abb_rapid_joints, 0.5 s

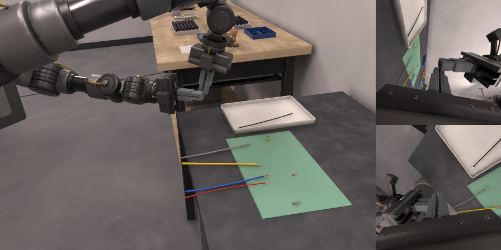R joints 111 43 -121 81 -74 33 111, 549 -377 132, -13 23 -96, 25 -93 -26, 4. L joints 53 -19 -79 56 0 3 -41, 524 -377 124, 26 -96 0, 0 0 100, 2. Torso joints 673. Camera -179 -920 494, 68 57 -46, 61 -79 -8
T_ROB_R: MoveAbsJ [111.5,43.4,-121.5,81.1,-74.1,33.0,110.8], vmax, fine, tool0;
T_ROB_R: g_MoveTo 3.9;
T_ROB_L: MoveAbsJ [53.3,-18.5,-79.3,56.4,-0.1,3.3,-41.4], vmax, fine, tool0;
T_ROB_L: g_MoveTo 1.5;
Set_torso [673.0];

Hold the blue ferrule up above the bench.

T_ROB_R: MoveAbsJ [111.4,43.0,-121.6,80.2,-74.2,33.3,110.3], vmax, fine, tool0;
T_ROB_R: g_MoveTo 13.9;
T_ROB_L: g_MoveTo 0.0;
